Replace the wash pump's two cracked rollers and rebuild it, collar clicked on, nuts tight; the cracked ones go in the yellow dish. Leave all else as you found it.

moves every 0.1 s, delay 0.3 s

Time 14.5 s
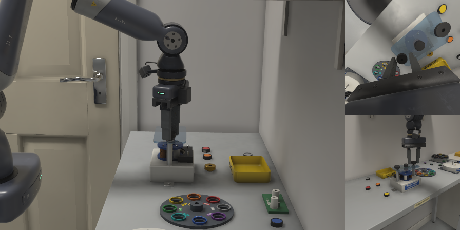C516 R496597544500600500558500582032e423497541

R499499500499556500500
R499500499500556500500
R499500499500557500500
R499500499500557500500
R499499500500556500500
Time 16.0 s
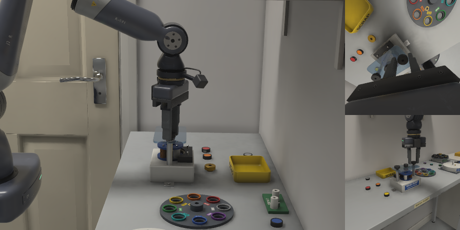C516 R496597544500600500452500412032e423497541

R499500500500556499500
R500499500500556499500
R500499500500556500500
R500499499499556500500
R499499499499556500500
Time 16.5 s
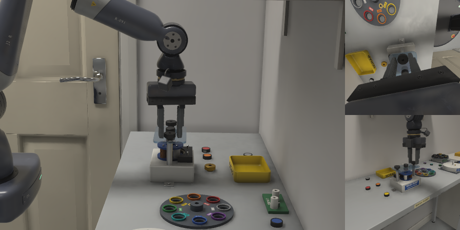C516 R496597544500600500400500508032e423497541

R499499500500556500500
R499500500500553500500
R499500499500533500500
R499500499500508500491
R499499500500479500500
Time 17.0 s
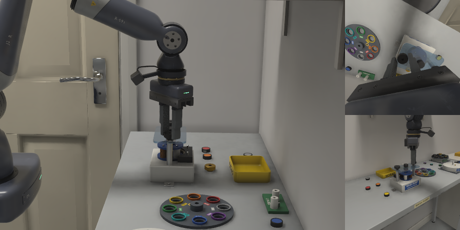C516 R496596544500600500456500590032e423497541

R500499500500456500500
R500499499500445499500
R500499499500443499500
R500499499500444500500
R500499499500444500500
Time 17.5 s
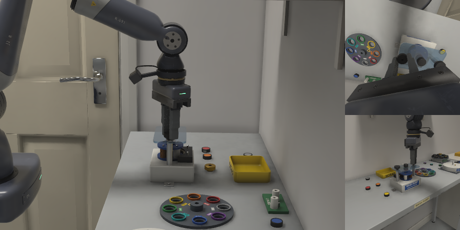C516 R496597544500600500436500577026e423497541

R500499499501444500500
R500499499501444500500
R501499499500443500500
R501499499500444500500
R501499499500444500500
